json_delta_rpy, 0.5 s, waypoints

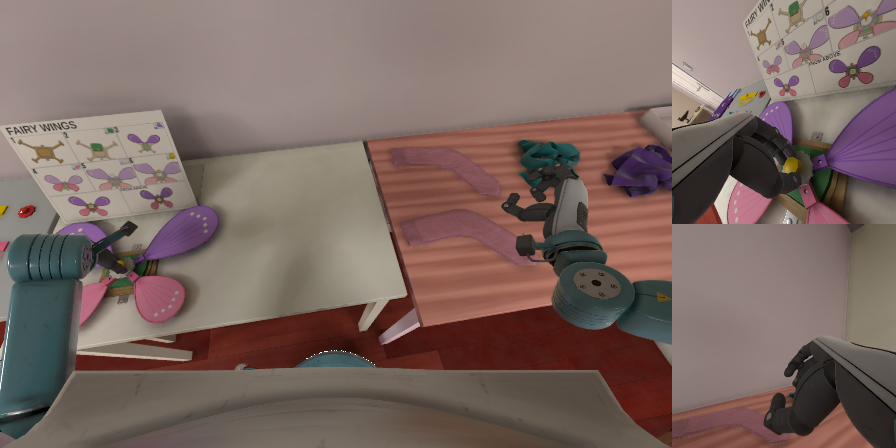R 468 -344 196, 79 20 -57, 55 -64 54, 17, tips 17 25 106, 17 70 108, 6 44 74. L 370 484 48, 1 1 -100, -46 -89 -1, 20, tips 14 -27 124, 24 -62 126, 7 -62 125. Base. Head 0 60. Camera 168 0 574, 50 0 -87, 0 -100 0

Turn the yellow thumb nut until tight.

{"right": {"position": {"x": -0.1, "y": -0.1, "z": -0.1}, "thumb": {"thumb_x": 0.0, "thumb_y": -0.6, "thumb_z": 0.0}, "index": {"index_x": -0.3, "index_y": 0.2, "index_z": -0.2}, "middle": {"middle_x": 0.0, "middle_y": 0.0, "middle_z": 0.1}}, "left": {"position": {"x": -0.5, "y": -2.2, "z": -1.7}, "rotation": {"roll": -0.8, "pitch": 0.3, "yaw": -60.1}, "grip": 0.02, "thumb": {"thumb_x": 1.6, "thumb_y": -12.4, "thumb_z": -1.9}, "index": {"index_x": -0.6, "index_y": 5.3, "index_z": -2.0}, "middle": {"middle_x": -0.7, "middle_y": 2.6, "middle_z": -1.2}}, "base": {"forward": 0.0, "left": 0.1, "turn_left": 0.0}, "head": {"pan": -0.1, "tilt": 0.0}}
